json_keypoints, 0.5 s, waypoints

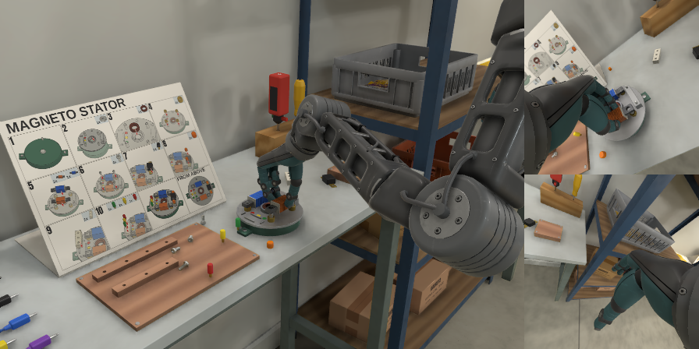R 384 -29 169, 0 0 -100, 100 1 0, 96, tips 15 -12 123, 21 106 124, 4 106 125, -13 107 122. L 371 493 63, -1 0 -100, -85 -53 1, 20, tips 15 -28 124, 24 -63 125, 7 -63 125, -10 -43 55. Base. Camera -501 780 529, 88 -25 -41, -27 -96 1
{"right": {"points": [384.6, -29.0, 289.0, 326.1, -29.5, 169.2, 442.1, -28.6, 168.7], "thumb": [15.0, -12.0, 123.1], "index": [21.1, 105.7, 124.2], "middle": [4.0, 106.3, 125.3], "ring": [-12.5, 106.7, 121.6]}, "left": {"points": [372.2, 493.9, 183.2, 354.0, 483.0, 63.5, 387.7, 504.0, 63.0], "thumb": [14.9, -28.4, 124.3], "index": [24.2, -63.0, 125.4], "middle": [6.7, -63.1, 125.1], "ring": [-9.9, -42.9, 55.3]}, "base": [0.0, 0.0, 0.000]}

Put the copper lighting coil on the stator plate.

{"right": {"points": [384.7, -29.0, 289.0, 326.2, -29.5, 169.3, 442.2, -28.6, 168.8]}, "left": {"points": [372.2, 493.9, 174.3, 360.3, 486.4, 54.5, 381.3, 499.6, 54.2], "thumb": [16.0, -38.8, 121.2], "index": [22.6, -57.2, 123.4], "middle": [6.0, -57.1, 122.9]}}
